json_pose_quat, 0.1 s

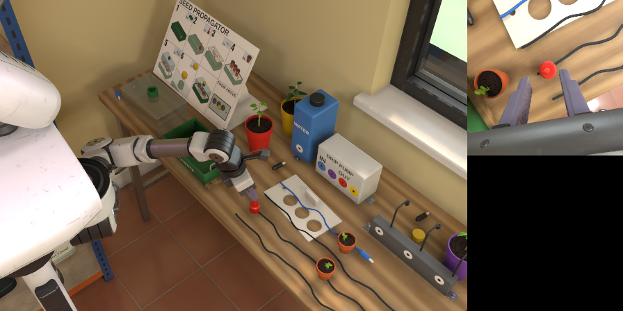R 669 15 94, 34 -9 -94, -24 -97 0, 36. Base. Camera 135 -712 1217, 37 56 -74, 82 -57 -2
{"arm": {"position": [0.669, 0.015, 0.094], "rotation": [0.024, 0.976, -0.121, 0.178], "gripper": 0.036}, "base": [0.000, 0.000, 0.000]}

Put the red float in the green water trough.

{"arm": {"position": [0.678, 0.011, 0.071], "rotation": [0.024, 0.976, -0.121, 0.179]}}
